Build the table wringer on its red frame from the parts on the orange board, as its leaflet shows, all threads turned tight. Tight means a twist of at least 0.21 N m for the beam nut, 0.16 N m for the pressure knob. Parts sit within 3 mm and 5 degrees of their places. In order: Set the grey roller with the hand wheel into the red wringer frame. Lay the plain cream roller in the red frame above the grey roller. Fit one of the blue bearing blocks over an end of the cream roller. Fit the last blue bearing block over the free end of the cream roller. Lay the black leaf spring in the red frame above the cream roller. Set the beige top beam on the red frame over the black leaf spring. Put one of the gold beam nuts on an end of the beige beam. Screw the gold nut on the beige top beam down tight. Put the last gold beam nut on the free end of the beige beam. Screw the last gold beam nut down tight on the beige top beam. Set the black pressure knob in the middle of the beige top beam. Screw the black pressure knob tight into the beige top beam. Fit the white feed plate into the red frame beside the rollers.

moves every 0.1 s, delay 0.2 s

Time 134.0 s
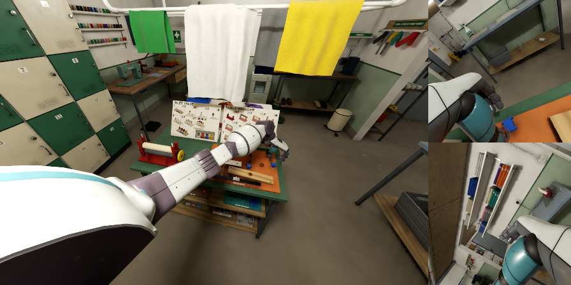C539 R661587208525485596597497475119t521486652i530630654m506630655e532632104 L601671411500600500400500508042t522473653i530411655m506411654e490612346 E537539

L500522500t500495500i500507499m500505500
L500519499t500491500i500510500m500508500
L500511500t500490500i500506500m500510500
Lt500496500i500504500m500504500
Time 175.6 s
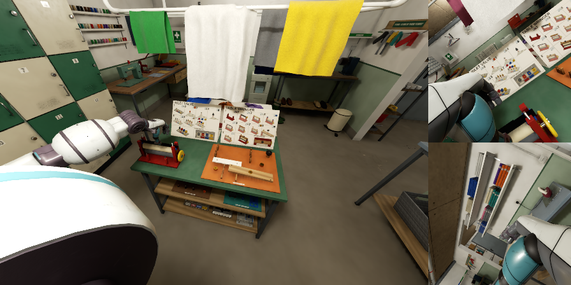C539 R661587209525485596597497475119t521486652i530630654m506630655e532632105 L425634422501598522474521406070t521487654i530397655m505397655e348587294 E537539

L550508472508501497500
L551510474505501498500
L551509477
L551510479501500500500e520522516
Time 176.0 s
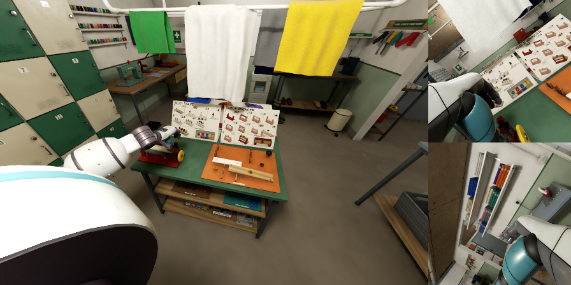C539 R661587209525485596597497475119t521486652i530630654m506630655e532633105 L448636409505593537475537410072t521488654i530396655m505395655e354605288 E537539

L551512480e523522519
L552513481e527525520
L553511483
L553512484
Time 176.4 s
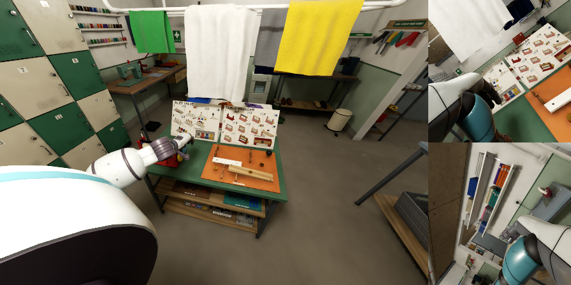C539 R661587208525485596597497475119t521486652i530630654m506630655e532632104 L469640400505592538476538411072t521488654i530396655m505395655e364615295 E537539

L552514486499500500500
L553514488
L553514490e547533512
L554514491e549531510
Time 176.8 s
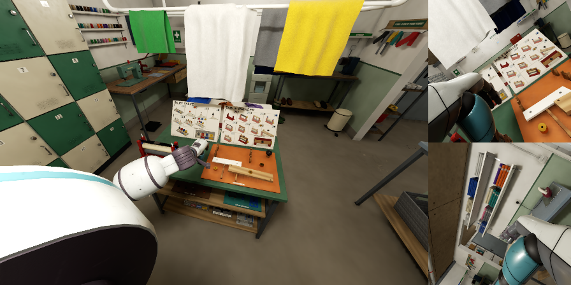C539 R661587208525485596597497475119t521486652i530630654m506630655e532632104 L488645394505592538476538411072t521488654i530396655m505395655e376625300 E537539

L554515492500500500500e551529508
L554515494499500500500
L554515496496500501500
L554515498493500502500
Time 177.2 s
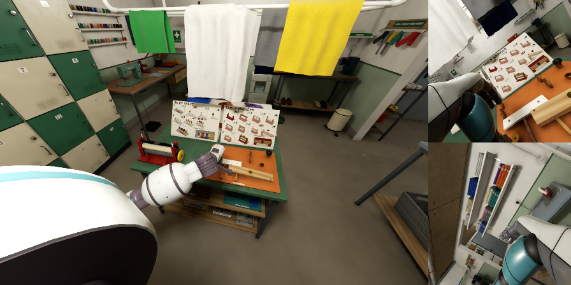C539 R661587208525485596597497475119t521486652i530630654m506630655e532632104 L510651390505593538476538411072t521488654i530396655m505395655e397639305 E537539

L554515500490500502500
L554515502489500502500e560508517
L555514503489500503500
L554514504489500503500
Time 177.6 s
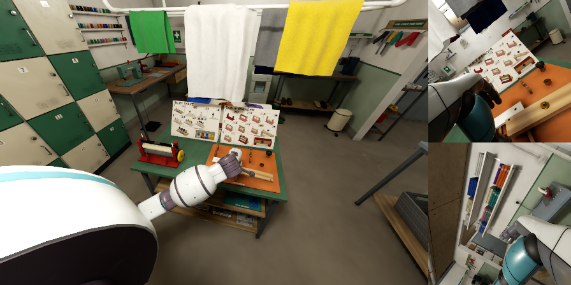C539 R661587208525485596597497475119t521486652i530630654m506630655e532633104 L533657389502596529475529407072t521488654i530396655m505395655e422647309 E537539

L553515504488500503500
L551515505488500503500
L543512505490501502500
L532509504492500501500
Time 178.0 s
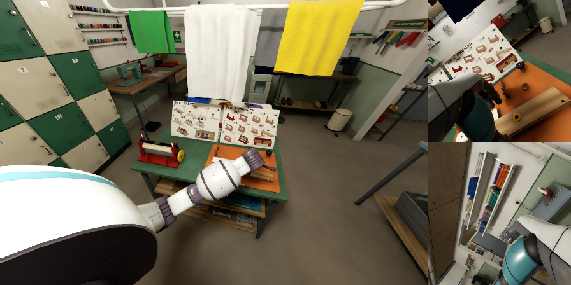C539 R661587208525485596597497475119t521486652i530630654m506630655e532633104 L558665390496599510475509404072t521488654i530396655m505395655e455648317 E537539

L516505502496500500500
L505501501
hold
hold
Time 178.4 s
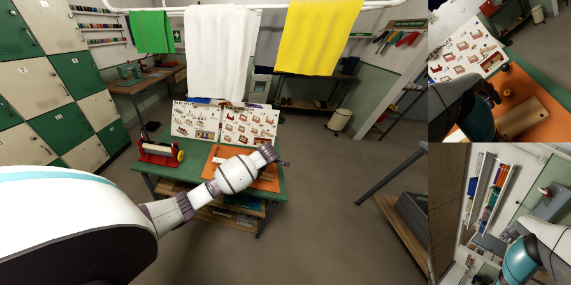C539 R661587208525485596597497475119t521486652i530630654m506630655e532632104 L569668391494600501474499403072t521488654i530396655m505395655e465646318 E537539

hold
hold
hold
L500501501
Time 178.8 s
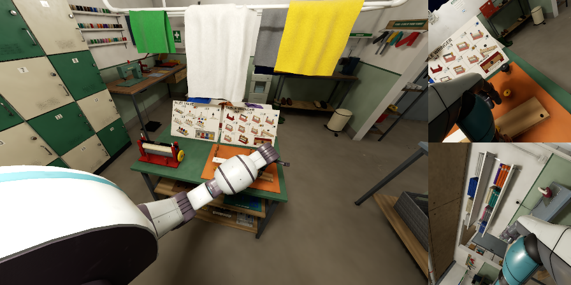C539 R661587208525485596597497475119t521486652i530630654m506630655e532632104 L569668391495600501474500403072t521488654i530396655m505395655e465646318 E537539

hold
hold
hold
L491502503e491499503
L482505506
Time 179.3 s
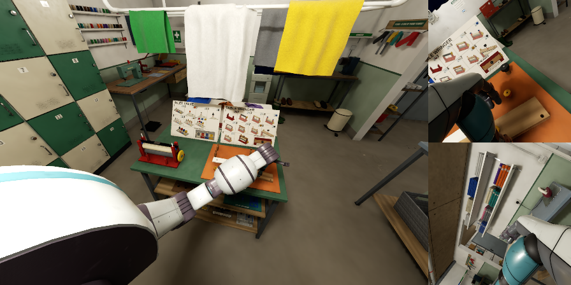C539 R661587208525485596597497475119t521486652i530630654m506630655e532632104 L569668391495600501474500403072t521488654i530396655m505395655e465646318 E537539

L476509508500501500500
L478513507499501500500
L485518505
L493523502t500497500i500502500m501502500
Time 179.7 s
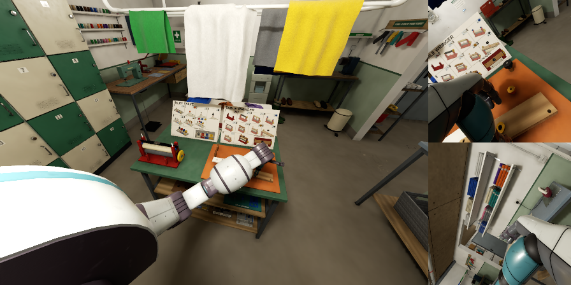C539 R661587208524485596597497475119t521486652i530630654m506630655e532632104 L562671394495600501473500404072t521488654i530396655m505395655e457646319 E537539

L498524500t500493500i500505500m501505500
L499519500t500490500i500509500m500509500
L499511500t500490500i500510500m500511500
L500504500t500497500i500502500m500501500
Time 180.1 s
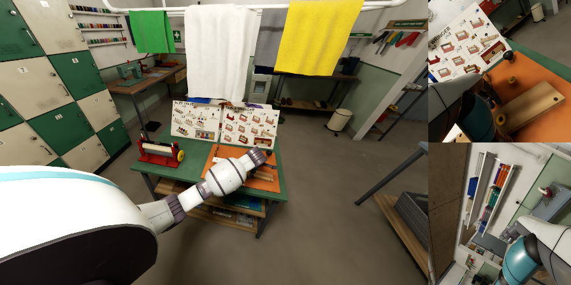C539 R661587208525485596597497475119t521486652i530630654m506630655e532632104 L559679395494600500473499404068t521486654i530398655m506397655e455648317 E537539

L500501500t501487498i500508499m500503499
Lt502474494i500516497m500506498
Lt503466491i500522495m500511497
Lt503469492
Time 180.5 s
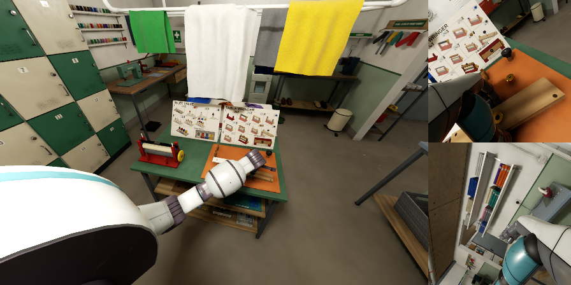C539 R661587208525485596597497475119t521486652i530630654m506630655e532632104 L559682395495600500473499404056t521479654i530404655m506403655e455648316 E537539

Lt503468492i499524495m500513497
Lt502470493i499522496
Lt502472493i499521496m500511498
Lt502474494i500518497m500510498
L500498500t502477495i500516497m501509498
L499486500501500500500t502479496i500515498m501508499
L497471500503500500500e495495507
L488459500507500498500t501480497i500514498e483495506
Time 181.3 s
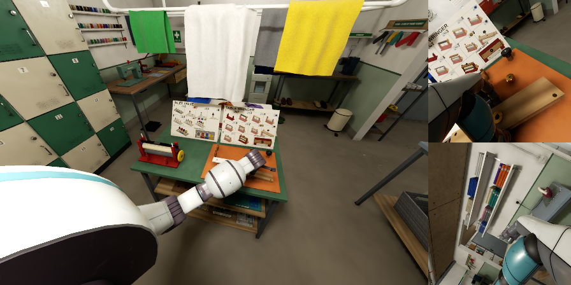C539 R661587208525485596597497475119t521486652i530630654m506630655e532632104 L559682395494600500473499404052t521477653i530405654m506405654e454648316 E537539

L477457500510500497500m500508498e471498502
L466461500512500496500t501481497m500507498e460500497
L459464502513500496500i499513498e453498496
L454470502512500497500i499512498e448496494
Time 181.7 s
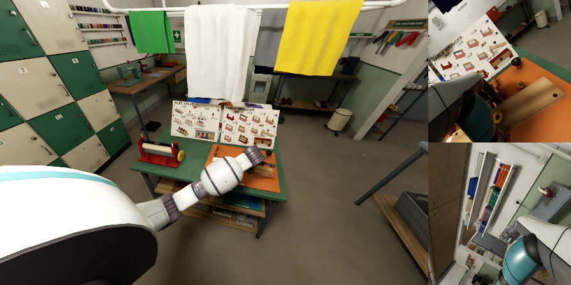C539 R661587208525485596597497475119t521486652i530630654m506630655e532632104 L554668395497599510474509404053t521478653i530406655m506405655e448647317 E537539

L452474503511500497500t501481497e447494492
L452477504511500497500e446491490
L451478505510500497500e446488489
L450479506507500498500e448485491
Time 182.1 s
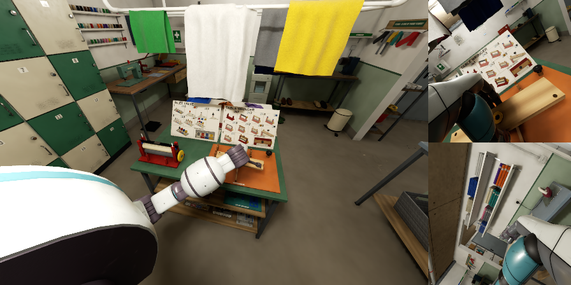C539 R661587208524485596597497475119t521486652i530630654m506630655e532632104 L534653397503596529475529408053t521478653i530406655m506405654e421645314 E537539

L449481506505500499500e449482492
L449482508503499499500e451478494
L450483509
L450483510
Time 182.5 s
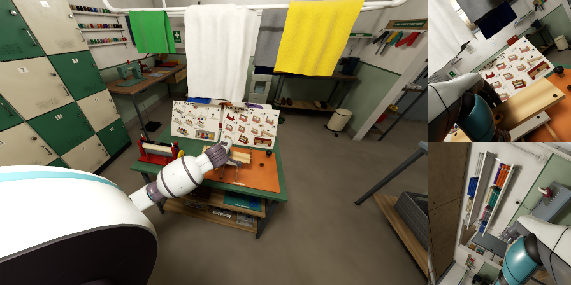C539 R661587208524485596597497475119t521486652i530630654m506630655e532632104 L516645400506592538475538411053t521478653i530406655m506405654e405640311 E537539

L449485510499500500500
L448485511e454468490
L448485512e457468488
L449486513e460471485
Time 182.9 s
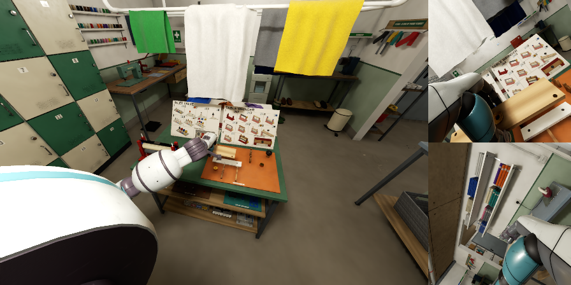C539 R661587208524485596597497475119t521486652i530630654m506630655e532632104 L495639403507592539476539411053t521478653i530406655m506405654e385629308 E537539

L449488513e465473483
L449489514500499499500e468475481
L449489515
L449492516
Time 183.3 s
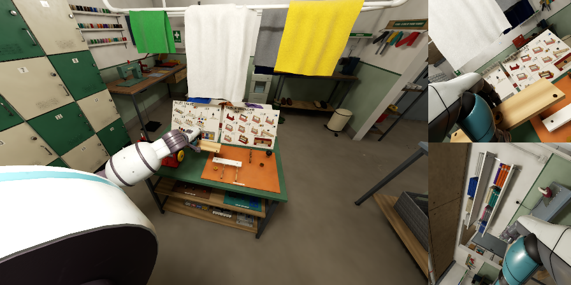C539 R661587208524485596597497475119t521486652i530630654m506630655e532632104 L473633409507592538476539411053t521478653i530406655m506405654e369616302 E537539

L449491517499500500500
L449492518496500501500
L449493519492499502500e481468500
L450494521490499503500e483465507
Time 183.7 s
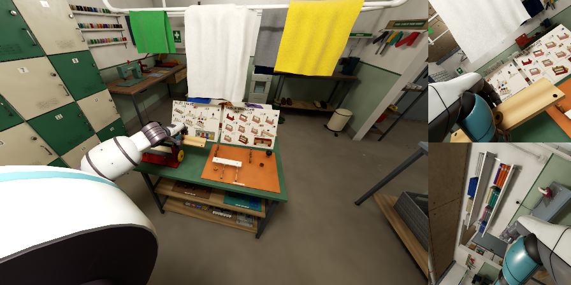C539 R661587208524485596597497475119t521486652i530630654m506630655e532632104 L449629417508593537477538410053t521478653i530406655m506405654e356605293 E537539

L451496522489500503500e487467510
L451499522488500503500e490470511
L451500522488499503500e494472514
L452507522487499503500e497474517
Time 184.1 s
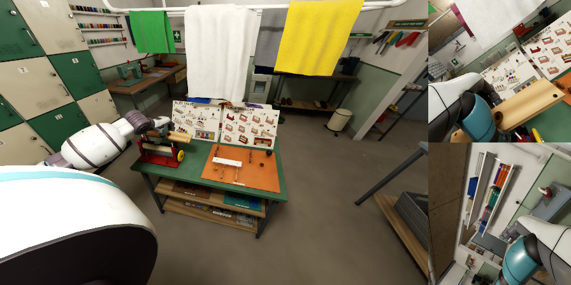C539 R661587208525485596597497475119t521486652i530630654m506630655e532632104 L428628425505597523476523406053t521478653i530406655m506405654e351592296 E537539

L456511522488499503500e500477519
L468517516490500503500e502482518
L481519510492500502500e502487513
L492513504e501491508
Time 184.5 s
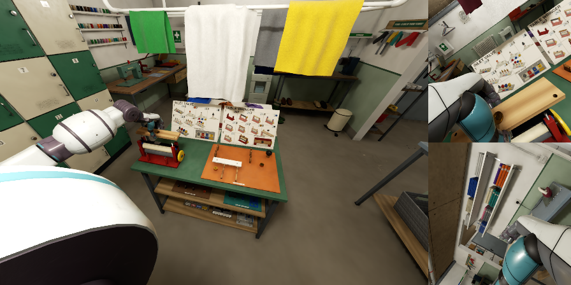C539 R661587208525485596597497475119t521486652i530630654m506630655e532632104 L409632433501600505476505403053t521478653i530406655m506405654e350582304 E537539

L498503501499499501500e501497504
hold
hold
hold
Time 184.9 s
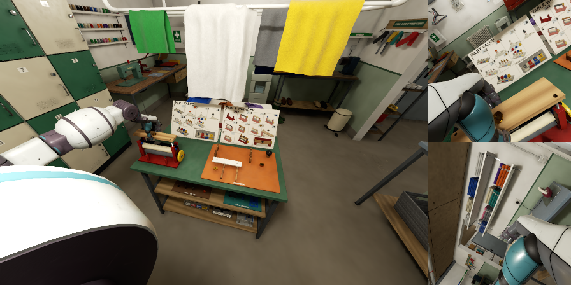C539 R661587208525485596597497475119t521486652i530630654m506630655e532632104 L406636434500600500476500403053t521478653i530406655m506405654e351580306 E537539

L500500500
L500503500
L501508501
L501511501
